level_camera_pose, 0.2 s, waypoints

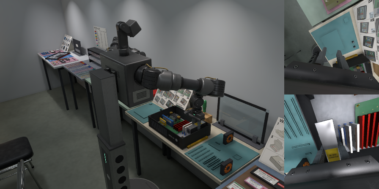R 327 954 1462, 0 100 0, -56 0 83, 40. L -64 822 1915, 0 100 0, 100 0 -8, 33. Base. Camera 1054, -3 42 91, 100 7 0
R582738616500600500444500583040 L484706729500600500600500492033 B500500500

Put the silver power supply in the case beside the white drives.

R582740615500600500444500583030
